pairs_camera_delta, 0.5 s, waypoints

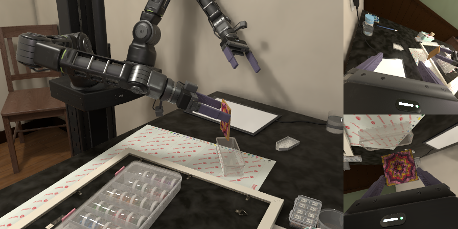R 150 -11 1005, 92 34 21, -8 -36 93, 99. L 294 -188 1310, 28 79 -54, -84 -6 -54, 110. Camera 567, 0 -91 -41

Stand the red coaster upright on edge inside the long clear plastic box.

R: position x=+14 y=+37 z=-11 rotation rx=+3.1 ry=+3.5 rz=+1.2 grip=-10 | L: position x=+0 y=+0 z=+0 rotation rx=-0.1 ry=+0.1 rz=+0.0
